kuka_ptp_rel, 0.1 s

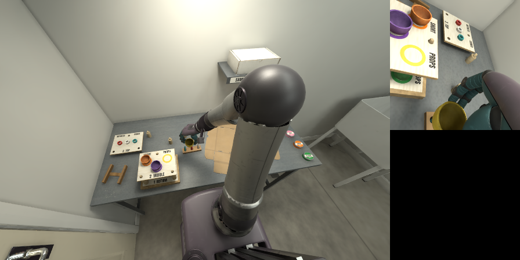R joints 4 18 3 123 60 37 -113, 429 101 174, 0 -1 -100, 46 89 0, 44, tips 14 16 124, 23 75 125, 6 74 125, -10 43 56, -22 42 51. Torso joints 726. Base. Camera 17 141 786, 62 -11 -78, -17 -98 0

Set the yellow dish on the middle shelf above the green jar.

PTP_REL {A1 -2.15, A2 0.29, A3 2.26, A4 0.14, A5 0.72, A6 -1.38, A7 0.08}
GRIP(29.2)
